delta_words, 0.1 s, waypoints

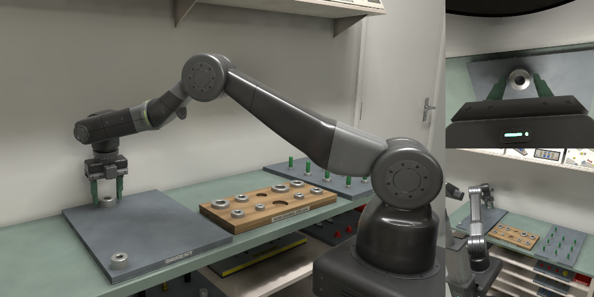R -342 377 995, -8 99 11, 82 0 58, 59. Base. Camera 420, 0 23 97, 100 0 0

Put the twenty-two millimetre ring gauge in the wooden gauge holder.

R up 1 tipaway 0 close 27 B500501500
